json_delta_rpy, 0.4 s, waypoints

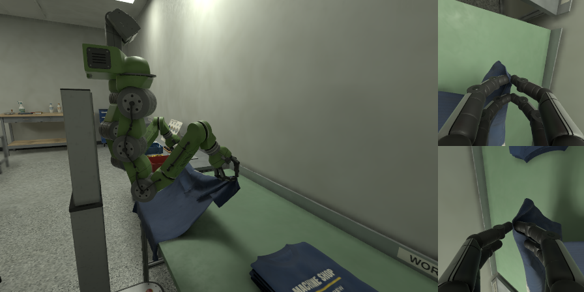R 438 -304 1104, 64 1 -77, -77 0 -64, 0, tips 18 -3 143, 18 13 145, -18 31 146, -18 -24 146. L 423 303 1050, 57 1 -82, 82 0 57, 0, tips 19 5 147, 18 -10 148, -18 -5 147, -18 4 147. Base. Camera -67 -1086 1435, 47 85 -22, 88 -48 3

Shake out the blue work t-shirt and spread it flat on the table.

{"right": {"position": {"x": 0.9, "y": -0.2, "z": -0.3}, "rotation": {"roll": 0.0, "pitch": 0.1, "yaw": 0.0}, "thumb": {"thumb_x": -0.1, "thumb_y": 6.0, "thumb_z": -2.9}, "index": {"index_x": 0.0, "index_y": -13.9, "index_z": -6.3}, "middle": {"middle_x": 0.0, "middle_y": -0.1, "middle_z": 0.0}, "ring": {"ring_x": 0.0, "ring_y": 0.2, "ring_z": 0.1}}, "left": {"position": {"x": 0.9, "y": 0.1, "z": -0.1}, "rotation": {"roll": 0.1, "pitch": 0.1, "yaw": 0.0}, "thumb": {"thumb_x": -0.6, "thumb_y": -37.1, "thumb_z": -27.5}, "index": {"index_x": 0.0, "index_y": 51.1, "index_z": -42.8}, "middle": {"middle_x": 0.0, "middle_y": 46.0, "middle_z": -41.0}, "ring": {"ring_x": 0.0, "ring_y": -46.8, "ring_z": -42.7}}, "base": {"forward": 0.2, "left": 0.0, "turn_left": 0.0}}
